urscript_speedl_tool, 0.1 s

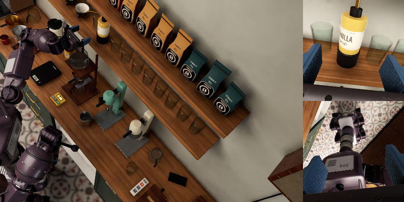R -184 1318 431, 0 100 0, -3 0 -100, 94. L -135 1254 1096, 73 2 68, 68 0 -73, 94. Camera 2039, 18 86 48, 98 -21 0

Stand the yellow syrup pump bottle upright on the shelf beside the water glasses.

halt
